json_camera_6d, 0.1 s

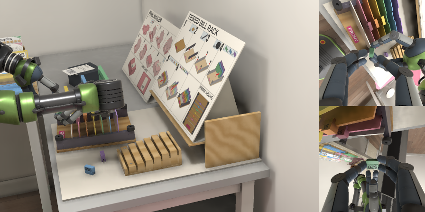R -290 21 1372, -75 43 50, -13 64 -76, 22, tips 0 -19 145, 12 20 146, -12 20 146. L -322 -8 1356, 51 74 44, 83 -29 -47, 23, tips 0 21 145, 12 -19 147, -12 -19 147. Base. Camera 691, -5 -91 -41
{"right": {"position": [-0.290, 0.021, 1.372], "rotation": [0.648, 0.632, 0.426, -0.130, 0.642, -0.755], "gripper": 0.022, "thumb": [0.000, -0.019, 0.145], "index": [0.012, 0.020, 0.146], "middle": [-0.012, 0.020, 0.146]}, "left": {"position": [-0.322, -0.008, 1.356], "rotation": [0.222, -0.605, 0.765, 0.833, -0.290, -0.471], "gripper": 0.023, "thumb": [0.000, 0.021, 0.145], "index": [0.012, -0.019, 0.147], "middle": [-0.012, -0.019, 0.147]}, "base": [0.000, 0.000, 0.000]}

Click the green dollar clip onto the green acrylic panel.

{"right": {"position": [-0.291, 0.021, 1.373], "rotation": [0.648, 0.632, 0.426, -0.130, 0.642, -0.756], "gripper": 0.006, "thumb": [0.000, -0.006, 0.140], "index": [0.012, 0.010, 0.143], "middle": [-0.012, 0.009, 0.142]}, "left": {"position": [-0.317, 0.003, 1.366], "rotation": [0.226, -0.583, 0.781, 0.794, -0.354, -0.494], "gripper": 0.023, "thumb": [0.000, 0.020, 0.145], "index": [0.012, -0.019, 0.147], "middle": [-0.012, -0.020, 0.147]}, "base": [0.000, 0.000, 0.000]}
